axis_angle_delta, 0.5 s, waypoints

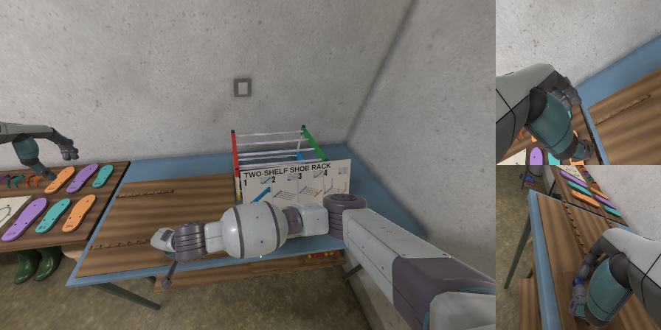R 438 234 33, 6 7 -100, 57 82 9, 4, tips 24 41 133, 27 75 135, 9 55 79. L 618 511 335, -3 -2 -100, -100 -1 3, 70, tips 21 -13 153, 30 -103 154, 6 -103 155. Base. Head -7 43. Camera 173 -10 690, 72 -9 -69, -12 -99 0

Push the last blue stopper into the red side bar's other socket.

right position: 1.6 -1.5 5.2; rotation: 0.13 -0.04 0.99 2.2; gripper: 0.0; thumb: 0.1 0.3 -0.1; index: 0.1 -0.3 -0.1; middle: 0.0 0.0 0.0
left position: 0.0 0.0 0.0; gripper: 7.0; thumb: 0.0 0.0 0.0; index: 0.0 0.0 0.0; middle: 0.0 0.0 0.0
base: 0.0 0.0 0.0
